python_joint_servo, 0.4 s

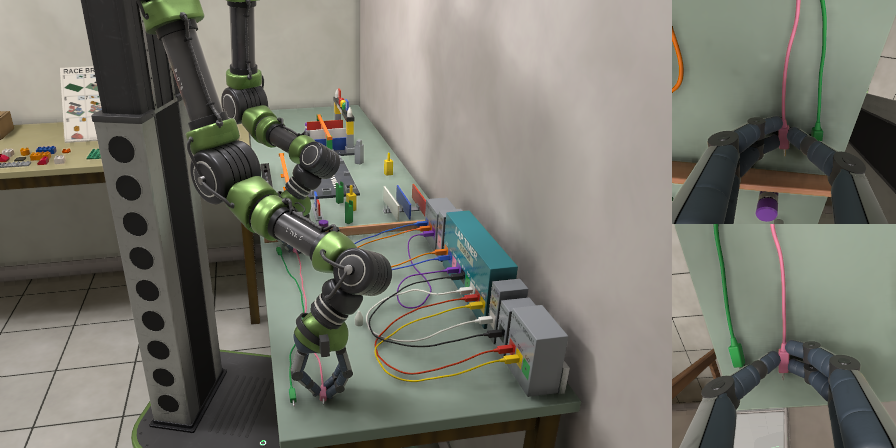R joints 31 14 68 -32 -106 -54, 410 -482 799, 0 0 -100, 93 36 0, 5, tips 0 -12 145, 12 10 146, -12 10 146. L joints -40 -14 99 36 -103 65, 229 13 800, 0 0 -100, -93 -37 0, 5, tips 0 12 145, 12 -10 146, -12 -10 146. Torso joints 726. Base. Camera 597 -1260 1508, -18 88 -44, 98 19 -2
right.servo_j([0.537, 0.240, 1.180, -0.554, -1.850, -0.938])
right.gripper.move(0.005)
right.move_thumb(0.000, -0.012, 0.145)
right.move_index(0.012, 0.010, 0.146)
right.move_middle(-0.012, 0.010, 0.146)
left.servo_j([-0.704, -0.250, 1.723, 0.623, -1.797, 1.129])
left.gripper.move(0.005)
left.move_thumb(0.000, 0.012, 0.145)
left.move_index(0.012, -0.010, 0.146)
left.move_middle(-0.012, -0.010, 0.146)
torso.move(0.726)
base.move(0.000, 0.000, 0.000)

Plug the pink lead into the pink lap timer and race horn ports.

right.servo_j([0.434, 0.151, 1.430, -0.601, -1.897, -1.107])
right.gripper.move(0.000)
right.move_thumb(0.000, -0.005, 0.142)
right.move_index(0.012, 0.004, 0.144)
right.move_middle(-0.012, 0.005, 0.144)
left.servo_j([-0.668, -0.293, 1.896, 0.557, -1.893, 0.999])
left.gripper.move(0.000)
left.move_thumb(0.000, 0.005, 0.143)
left.move_index(0.012, -0.004, 0.144)
left.move_middle(-0.012, -0.004, 0.144)
